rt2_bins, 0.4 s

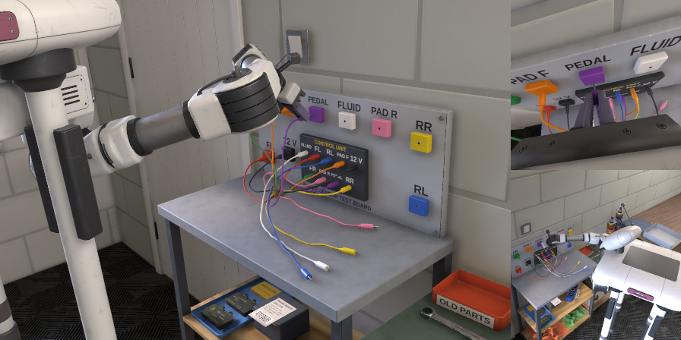R 818 -196 243, 66 -25 -71, -36 -93 0, 11. Camera -344 -784 572, 79 51 -34, 52 -85 -7

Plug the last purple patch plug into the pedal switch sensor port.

0 137 124 128 128 128 128 255
